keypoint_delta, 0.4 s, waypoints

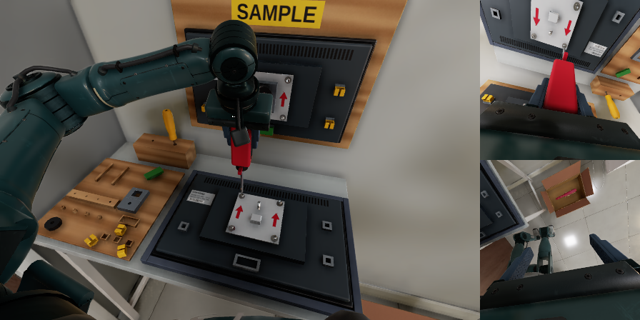R 409 213 35, 0 100 -1, 91 -1 -41, 110. L 6 289 393, 7 94 33, -98 0 19, 42. Base. Head 24 41. Camera 530, 0 66 75, 100 0 0

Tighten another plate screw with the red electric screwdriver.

R500500500 L536482490511501499490501502
